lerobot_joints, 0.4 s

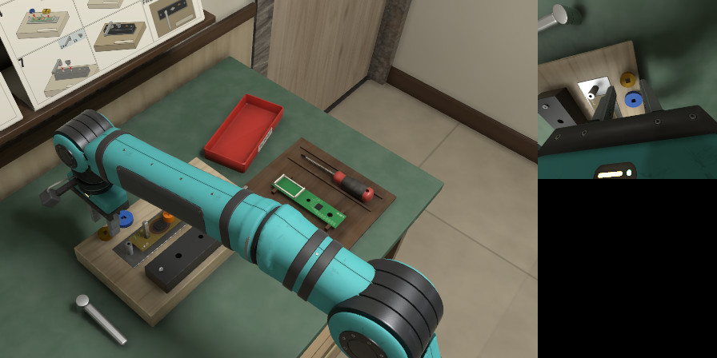R joints -8 23 75 0 82 95, 881 122 88, 0 0 -100, 100 7 0, 41. Base. Camera 250 427 992, 41 -52 -75, -72 -69 8
{"j1.pos": -8.4, "j2.pos": 23.2, "j3.pos": 74.9, "j4.pos": 0.1, "j5.pos": 81.7, "j6.pos": 94.5, "grip.pos": 38, "forward.pos": 0.0, "left.pos": 0.0, "turn_left.pos": 0.0}

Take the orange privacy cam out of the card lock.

{"j1.pos": -3.6, "j2.pos": 18.3, "j3.pos": 77.2, "j4.pos": 0.1, "j5.pos": 84.4, "j6.pos": 89.7, "grip.pos": 32, "forward.pos": 0.0, "left.pos": 0.0, "turn_left.pos": 0.0}
